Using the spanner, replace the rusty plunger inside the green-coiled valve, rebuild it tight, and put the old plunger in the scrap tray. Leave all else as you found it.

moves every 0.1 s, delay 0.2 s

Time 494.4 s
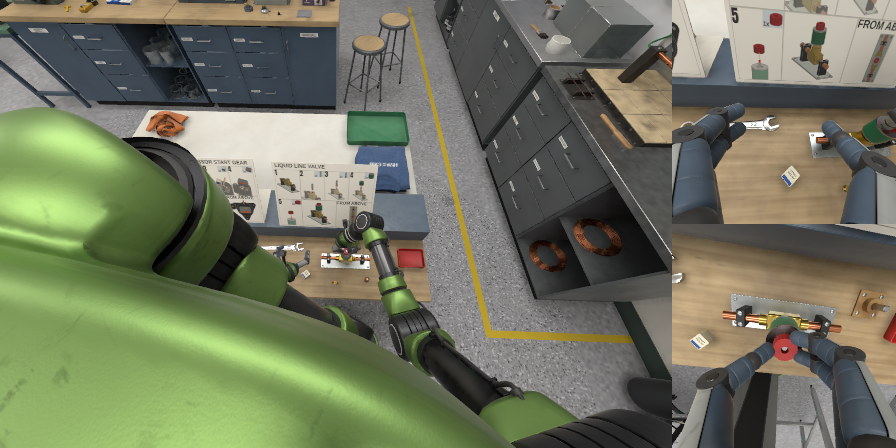C564 R510717327501600501596499529017t500482644i512515646m488517646e546645247 L458705321510558581599500488085t500552646i512450647m488450647e504635243 E529563

R501499497498443501500t500508497i500493498m500493498
Rt500499500i500500501m500500501
R500499498499501500500t500498500i500501500m500501500
R500500498500533500500t500497500i500502500m500502500
R500500498500556500500t500497500i500503499m500503499
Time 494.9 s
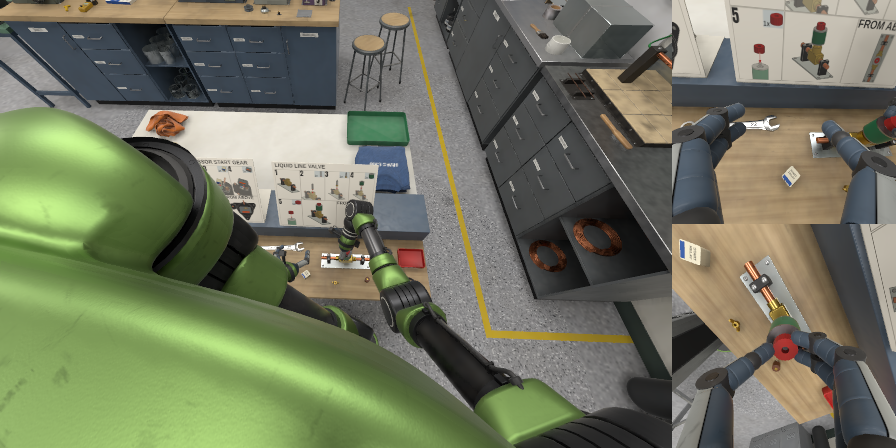C564 R510717326500600500547500588020t500480644i512516647m488518647e541637261 L458705321510558581599500488085t500552646i512450647m488450647e504635243 E529563

R500499498500568500500t500495501i500508500m500505500
R499498499500572500500t500497501i500509500m500505500
R499498500500573501500t500497501
R499498501501573501500i500502500
R499498501501573501500t500500501m500500501
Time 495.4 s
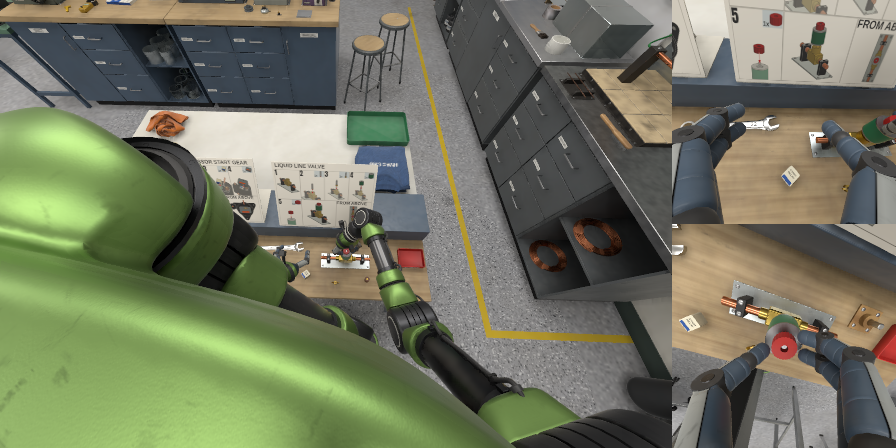C564 R510718326502600499596499528031t500476645i512524647m488523646e545643251 L458705321510558581599500488085t500552646i512450647m488450647e504635244 E529563

R499498501502571501500t500504500i500495500m500496500
R498498501502568501500t500505500i500495500m500495500
R498497501503558502500t500501500i500495500m500494500
R498497502503538502500i500495500m500495500
Rt500501500i500498500m500499500
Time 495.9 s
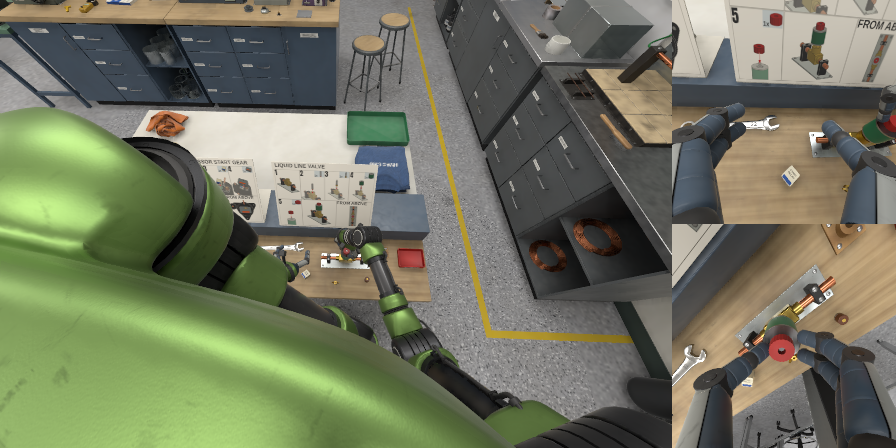C564 R511718327501600498575497434028t500477646i512522647m488521647e547648235 L458705321510558581599500488085t500552646i512450647m488450647e504635244 E529563

Rt500509498i500495499m500496499
Rt500519493i500488496m500488496
R499499499t500524489i500483493m500483493
Rt500517492i500487495m500485494
R499498498500499500500t500516494
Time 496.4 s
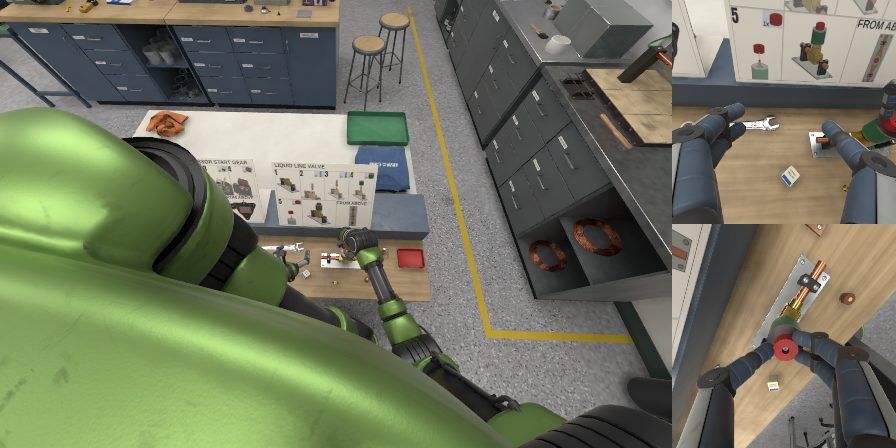C564 R510717327500600500557500418019t500482645i512517646m488517646e547649232 L458705321510558581599500488085t500552646i512450647m488450647e504635243 E529563

R500498498500484500500
R500499498500465500500i500487495
R499499498500447500500t500518493i500486495m500485495
R499499497500436500500
R499499497500430501500t500518493i500488496m500487495
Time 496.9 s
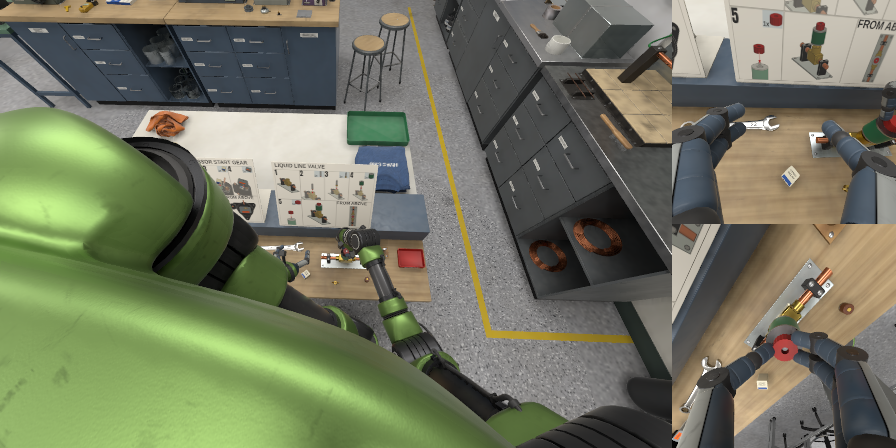C564 R510718327500600499574499433017t500482645i512516646m488516646e548649233 L458705321510558581599500488085t500552646i512450647m488450647e504635243 E529563

R500499497500428502500
R500499497500427502500t500516494i500489496m500488495
R500498497499427501500
R500498497499427501500t500515495i500490497m500489496
R501498497499427501500t500514495
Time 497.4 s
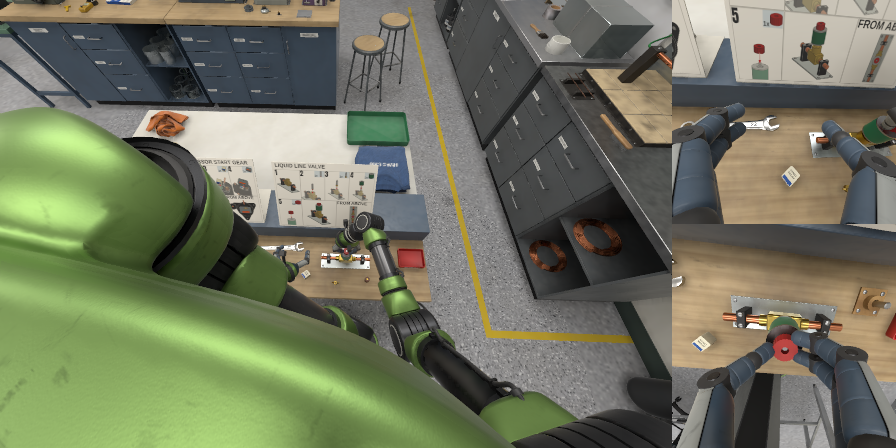C564 R510718327501600501597499526017t500482644i512516646m488516646e546645246 L458705321510558581599500488085t500552646i512450647m488450647e504635243 E529563

R501498497498441501500t500507497i500495498m500494498
R501499497498464500500t500500499i500499500m500499500
R500499498499497500500t500499500i500501500m500501500
R500499498500530500500t500497500i500502500m500502500
R500499499500554500500t500496500i500503499m500504499
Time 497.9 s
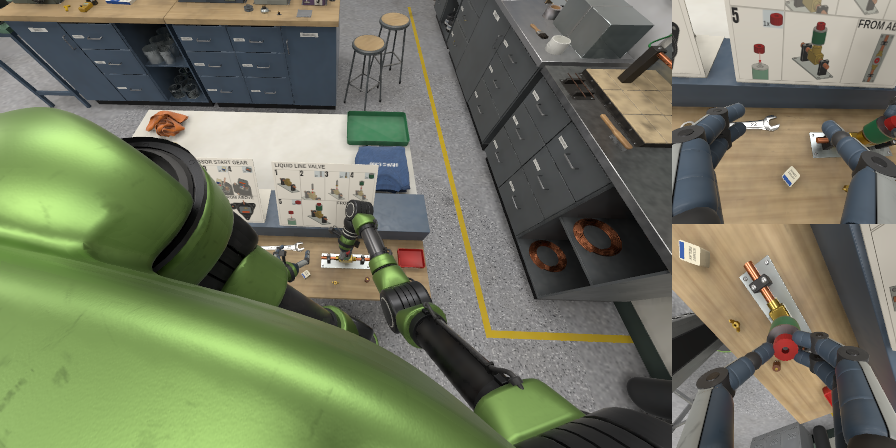C564 R510717326500600500547500588020t500481644i512518646m488517646e541637261 L458705321510558581599500488085t500552646i512450647m488450647e504635243 E529563

R500499499500566500500t500494501i500506500m500507500
R499499499500570500500t500495501
R499499499500572501500t500497501
R499499500501572501500
R499499500501572501500
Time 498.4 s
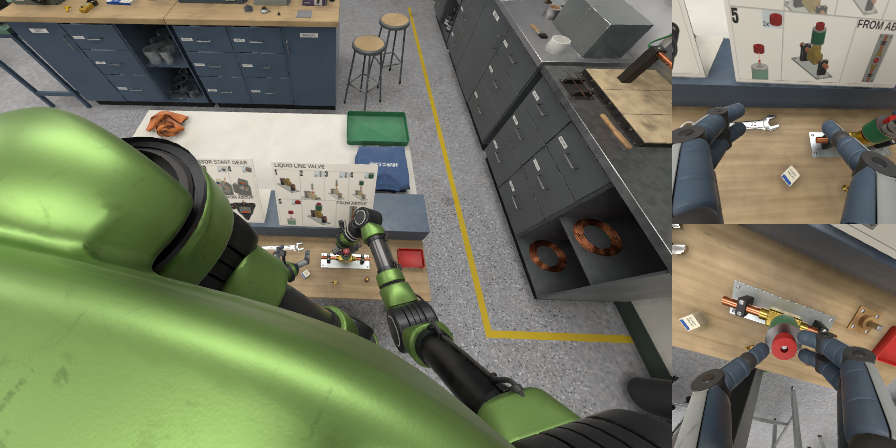C564 R510717327501600500596499529032t500474645i512523646m488524646e545643252 L458705321510558581599500488085t500552646i512450647m488450647e504635244 E529563

R499498500501570501500t500505500i500496500m500495500
R499498501502567501500
R499498501502559501500t500505500i500496500
R499498502503539501500t500501500i500496500m500495500
Rt500502499i500499500m500499500
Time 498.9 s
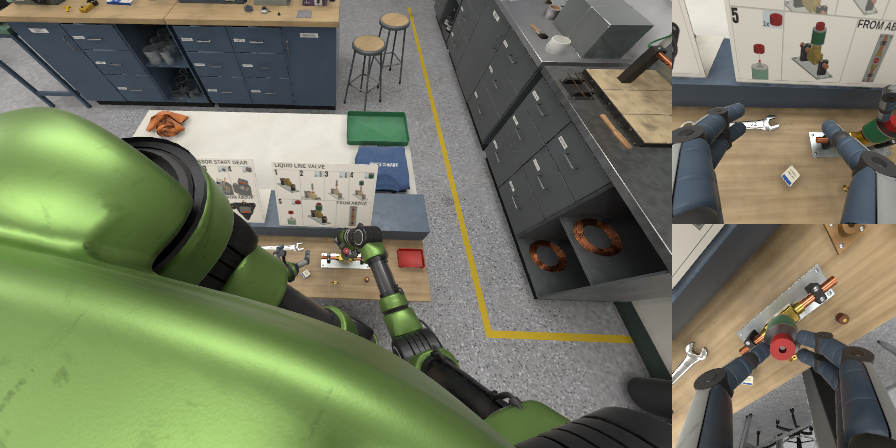C564 R510717327500600498576498435027t500477646i512521646m488521646e547648236 L458705321510558581599500488085t500552646i512450647m488450647e504635244 E529563

R499499500t500511496i500493498m500493498
Rt500521491i500486495m500485494
Rt500522490i500484494m500482493
Rt500516494i500489496m500486495
R500499498500486499500t500515494
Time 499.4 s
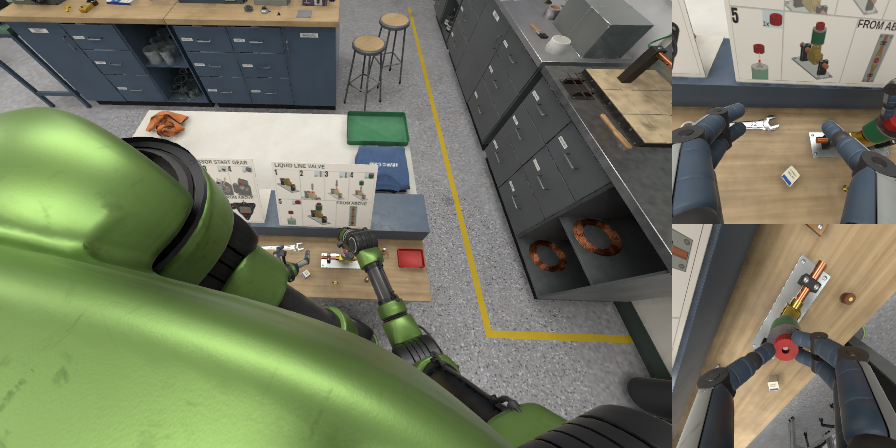C564 R510717327499600500557501418018t500483644i512516645m488518646e547649232 L458705321510558581599500488085t500552646i512450647m488450647e504635243 E529563

R500499497500466499500t500514495i500490497
R500499497500448500500t500515494i500490496m500486495
R499499498500437500500t500518493i500489496m500485495
R499499497500431501500t500520491i500488495m500484494
R500499497500428501500i500487495
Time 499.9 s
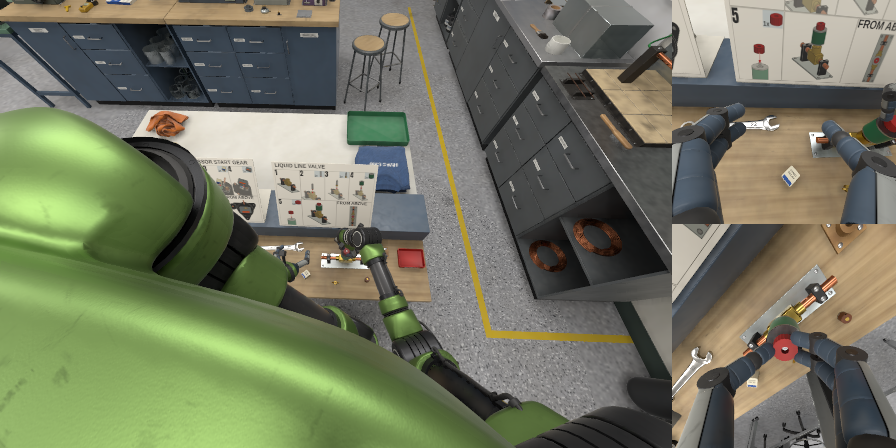C564 R510717327501600500584499445017t500482644i512515645m488517646e548648234 L458705321510558581599500488085t500552646i512450647m488450647e504635243 E529563

R500499497499427501500
R500499497499427501500t500519492i500488495
R501499497498427501500
R501499497498427501500
R501499497498438501500t500510496i500493498m500491497
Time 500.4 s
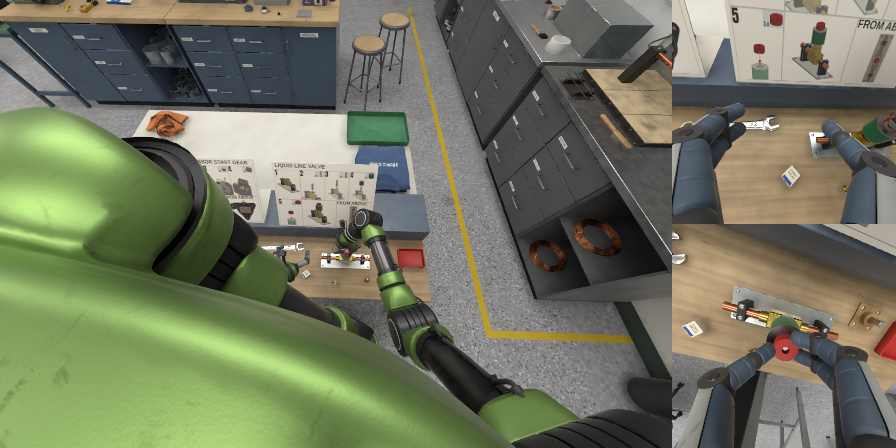C564 R510717327501600501590498543017t500483644i512516645m488517646e545643250 L458705321510558581599500488085t500552646i512450647m488450647e504635244 E529563

Rt500501500i500499500m500499500
R501499498499493500500t500499500i500501500m500501500
R500499498499527500500t500497500i500502500m500502500
R500500499500551500500t500497500i500503500m500503500
R500499499500565500500t500497500i500504500m500503500
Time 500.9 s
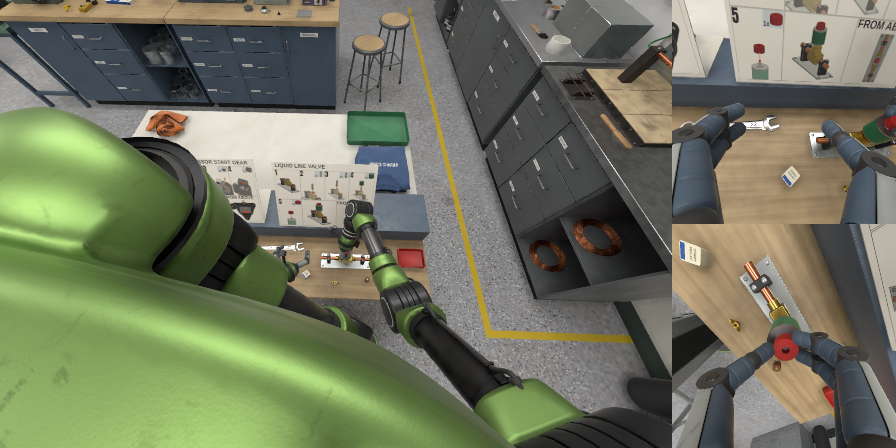C564 R510717326500600500551500586020t500481644i512517646m488519646e541637261 L458705321510558581599500488085t500552646i512450647m488450647e504635243 E529563

R500499499500570500500t500497500i500504500m500503500
R499498499500572501500
R499499499500573501500i500501500
R499498500501573501500i500502500m500502500
R499498500501571501500t500502501i500497501m500495500
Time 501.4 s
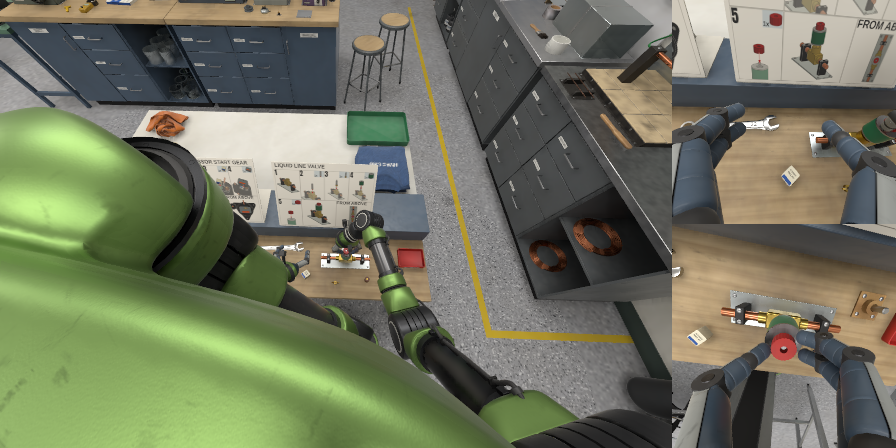C564 R510717327501600499599499512029t500477644i512522646m488523646e545644248 L458705321510558581599500488085t500552646i512450647m488450647e504635244 E529563

R499498500502568501500m500495500
R498498501502560501500t500498501
R498498501503541501500t500499500i500499500m500499500
R498498501502522501500t500510497i500493498m500493498
Rt500523491i500484494m500484494
